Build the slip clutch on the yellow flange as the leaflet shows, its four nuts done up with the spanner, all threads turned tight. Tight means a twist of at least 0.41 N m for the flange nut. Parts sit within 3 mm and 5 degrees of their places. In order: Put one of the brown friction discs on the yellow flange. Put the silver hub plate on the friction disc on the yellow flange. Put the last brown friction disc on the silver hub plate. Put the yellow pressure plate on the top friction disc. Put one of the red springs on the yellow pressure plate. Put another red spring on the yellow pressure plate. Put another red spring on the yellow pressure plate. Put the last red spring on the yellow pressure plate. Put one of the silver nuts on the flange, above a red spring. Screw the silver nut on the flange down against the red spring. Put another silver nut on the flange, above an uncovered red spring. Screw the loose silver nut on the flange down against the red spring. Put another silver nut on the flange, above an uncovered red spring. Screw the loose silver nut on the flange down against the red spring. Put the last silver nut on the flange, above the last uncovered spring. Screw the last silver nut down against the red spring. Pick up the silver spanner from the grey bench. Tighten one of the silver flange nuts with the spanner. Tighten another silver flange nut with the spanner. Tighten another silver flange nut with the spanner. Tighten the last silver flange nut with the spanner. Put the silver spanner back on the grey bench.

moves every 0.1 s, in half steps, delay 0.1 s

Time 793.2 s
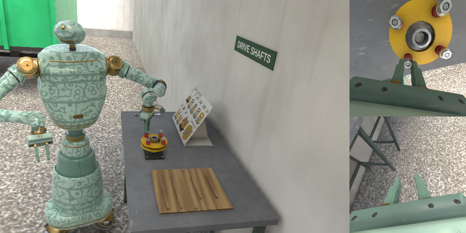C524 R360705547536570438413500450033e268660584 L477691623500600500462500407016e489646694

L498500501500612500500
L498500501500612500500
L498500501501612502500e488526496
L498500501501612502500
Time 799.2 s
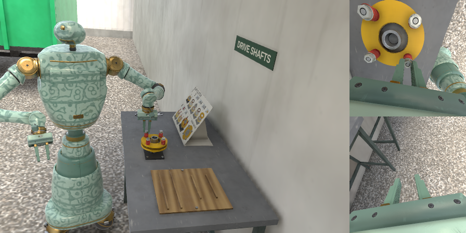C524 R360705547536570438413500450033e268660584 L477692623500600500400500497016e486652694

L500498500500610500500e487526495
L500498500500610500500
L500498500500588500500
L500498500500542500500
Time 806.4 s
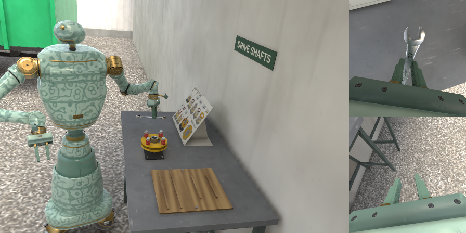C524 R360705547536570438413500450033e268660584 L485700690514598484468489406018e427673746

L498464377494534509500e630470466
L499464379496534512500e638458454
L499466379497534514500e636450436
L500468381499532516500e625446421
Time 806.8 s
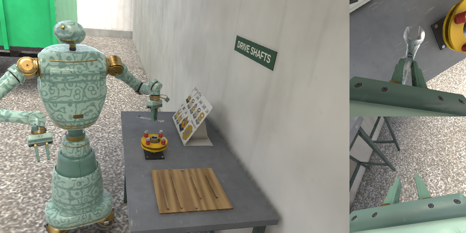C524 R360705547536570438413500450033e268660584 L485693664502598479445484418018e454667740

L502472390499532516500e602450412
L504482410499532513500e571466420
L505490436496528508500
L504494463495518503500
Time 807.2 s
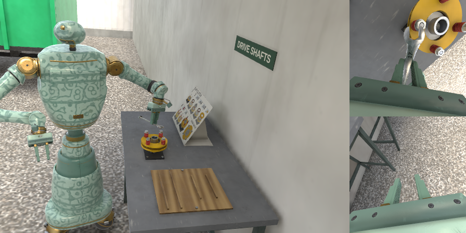C524 R360705547536570438413500450033e268660584 L485689643488597481429478433018e476656723

hold
hold
hold
L503506501497498499500
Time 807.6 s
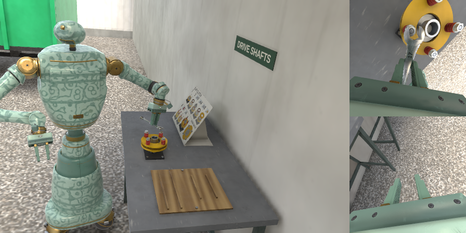C524 R360705547536570438413500450033e268660584 L486688640486597480426476437018e478656718

L504512502496498498500
L504512502
L501510502
L500508500
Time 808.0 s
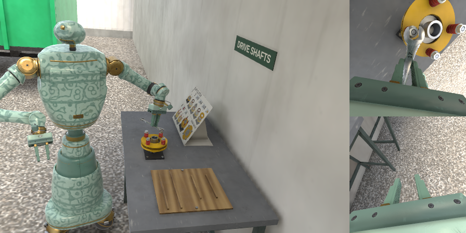C524 R360705547536570438413500450033e268660584 L486691640487597478426476437018e476659719

hold
L497500499
L496500498502500499500
L498498497510500493500
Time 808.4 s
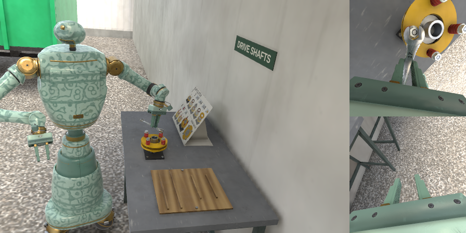C524 R360705547536570438413500450033e268660584 L486692640487597478426476437018e476660719

L499496498521500485500
L499496498525500483500
L500496500523502484500
L501500502515502490500
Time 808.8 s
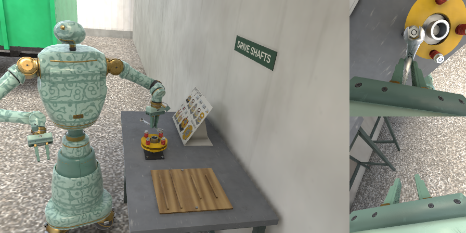C524 R360705547536570438413500450033e268660584 L486692639498600494425494434018e482653714

L501502502
hold
hold
hold
L507500507500514500500
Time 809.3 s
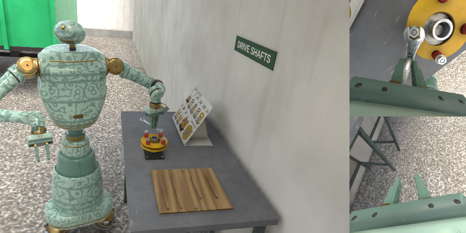C524 R360705547536570438413500450033e268660584 L486692639500600498425499434018e484651712

L514500513500530500500
L515500514500534500500e492510510
L516498513500534500500e493512507
L518498512502534499500e493510505
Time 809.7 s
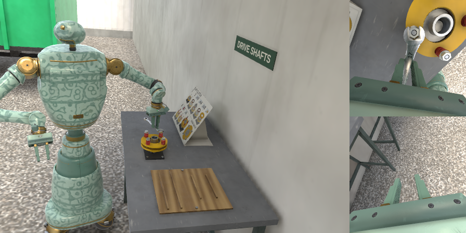C524 R360705547536570438413500450033e268660584 L488692641500600497414499449018e483652713

L517498510502532499500
L518498509502534499500
L520498508500534500500
L519498506500534500500
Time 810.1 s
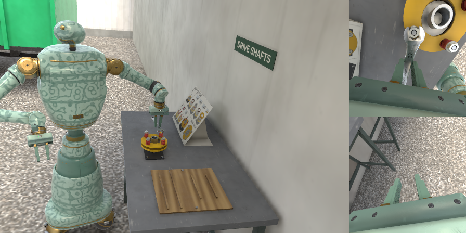C524 R360705547536570438413500450033e268660584 L492692643500600498404499472018e481654714

L521498505500534500500
L521498505500534500500
L521500502500534500500
L521500502500534500500e492518488
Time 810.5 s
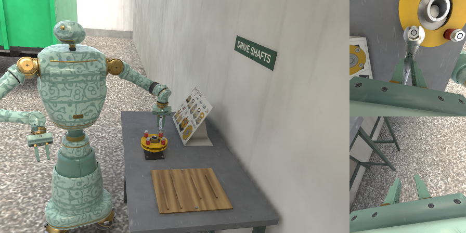C524 R360705547536570438413500450033e268660584 L497692644499600498400499498018e480656714

L522500500500534500500
L523498499500536500500
L522498497500536500500
L522500497501536497500
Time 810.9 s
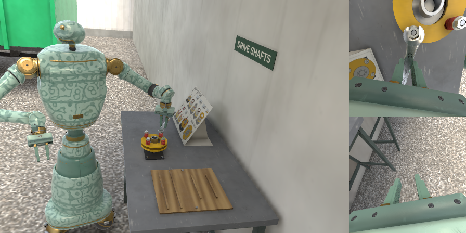C524 R360705547536570438413500450033e268660584 L501692644498600497403499524018e479659711

L521500495501534497500
L515500497499522498500
L509500499499510498500
hold
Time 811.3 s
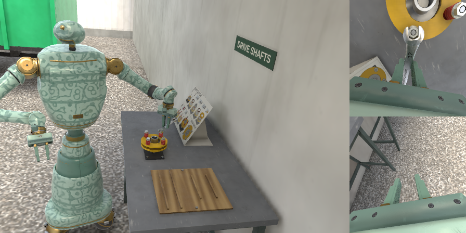C524 R360705547536570438413500450033e268660584 L504692643498600497410499543018e479661708

hold
L499500503501492497500
L495498506501484497500
L495494518500486500500
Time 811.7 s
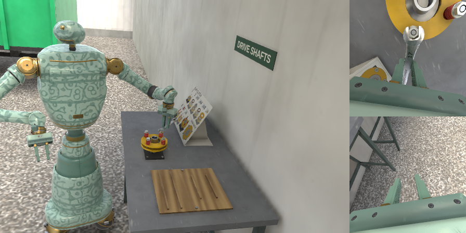C524 R360705547536570438413500450033e268660584 L504692643498600497409500542018e479661708

L501486526e499492523
L501476523500496500500
L500466514502490499500
L495460503501472502500
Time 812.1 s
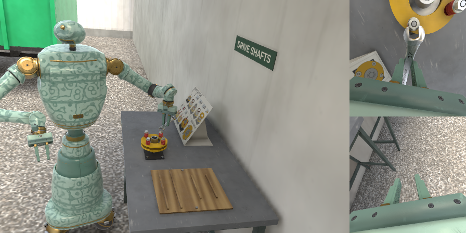C524 R360705547536570438413500450033e268660584 L504690647499600497407500537018e479658712

L486458490501452504500
L471462469499432506500
L459472448498416508500e525460473
L451484429497406509500e518486456
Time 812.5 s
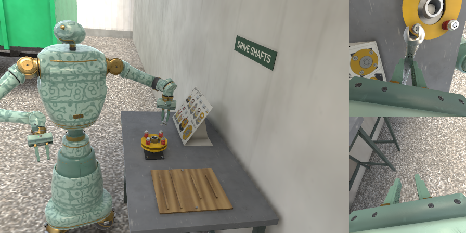C524 R360705547536570438413500450033e268660584 L501681645497600497400497504018e485646714

L448492417496402508500e512502443
L445498409493402505500
L443500406491402504500
L443504406491402504500
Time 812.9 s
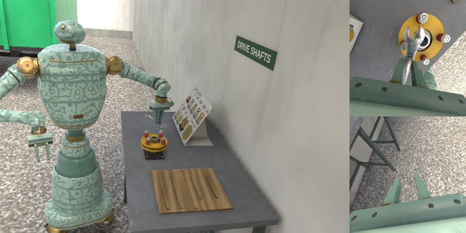C524 R360705547536570438413500450033e268660584 L490680628495600492423491437018e488645702

L444508408489402502500e490526422
L444510408490402500500
L446512411490404500500
L451514415489404498500
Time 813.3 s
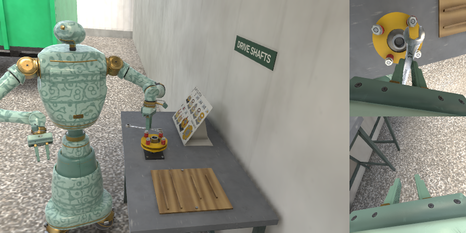C524 R360705547536570438413500450033e268660584 L479682608502599484486485402018e487649686

L458518425491408497500e473512414
L466520443492418496500e473512429
L477522463494432495500
L488512482495460496500
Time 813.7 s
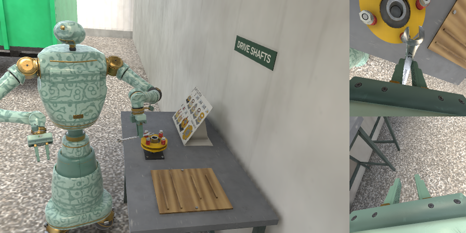C524 R360705547536570438413500450033e268660584 L470686593515598485550479416018e482652668

L494502495
hold
hold
L500506500
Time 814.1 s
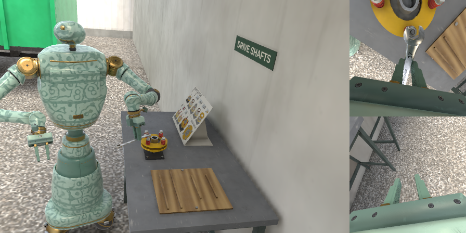C524 R360705547536570438413500450033e268660584 L469688590520597486564476427018e481652665

L500514500499500503500
L500514500
L500512500
L500508500
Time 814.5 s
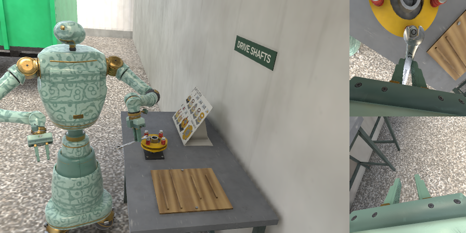C524 R360705547536570438413500450033e268660584 L469690590518597486564477427018e480653665

hold
L503500501
L504500499501500502500
L502498499507500510500
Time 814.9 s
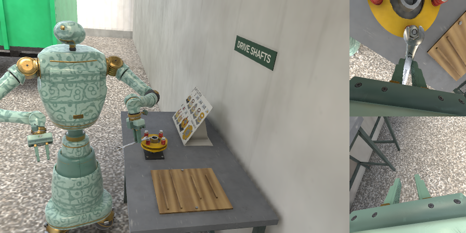C524 R360705547536570438413500450033e268660584 L469691590518597486564477427018e480654665

L502496499514502520500
L500496500517502525500
L500498500517502525500
L500500500509502516500
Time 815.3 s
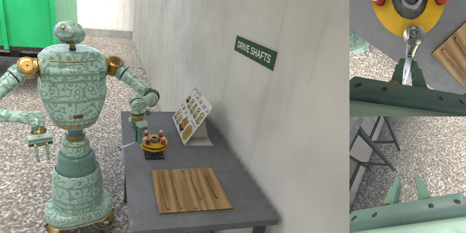C524 R360705547536570438413500450033e268660584 L469691590505600495566492425018e480652662

L500502500
hold
hold
hold
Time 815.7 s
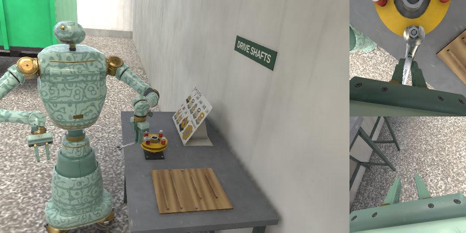C524 R360705547536570438413500450033e268660584 L469692590498600498566500425018e480651661

L494498509500516500500
L489498515500530500500
L488498518500536500500
L488498518500536500500
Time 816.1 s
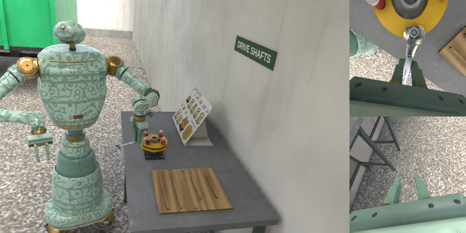C524 R360705547536570438413500450033e268660584 L468692591498600498557500418018e480652662

L491498518500534500500e498510511
L491498518500534500500
L492498520500536500500
L493498522502536499500
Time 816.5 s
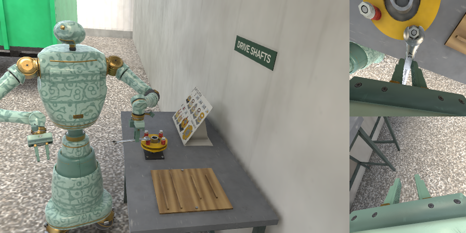C524 R360705547536570438413500450033e268660584 L466692595498600499534499406018e480653665

L495498521502534499500
L496498522500536500500
L497498524500536500500
L499498523500536500500
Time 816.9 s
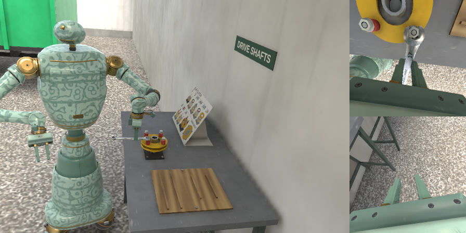C524 R360705547536570438413500450033e268660584 L464692599498600499508499400018e481654669

L499498523500534500500
L501498523500536500500e501510516
L501498523502536499500
L504498524502536499500
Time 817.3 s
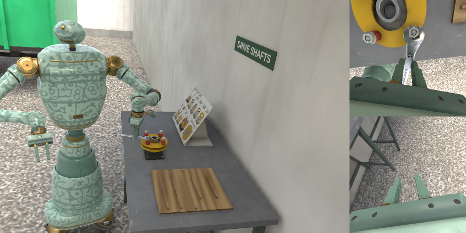C524 R360705547536570438413500450033e268660584 L464692604498600499482499402018e481656673

L504498524500538500500
L506498523500536500500
L504498517503524501500
hold
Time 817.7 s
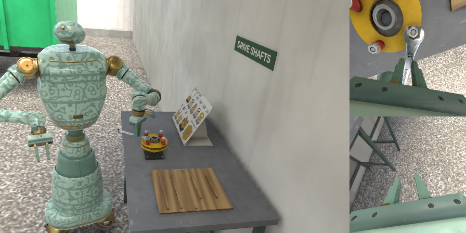C524 R360705547536570438413500450033e268660584 L465692608498600499459498409018e482657677

hold
hold
L498498501502494499500
L495498496502486499500
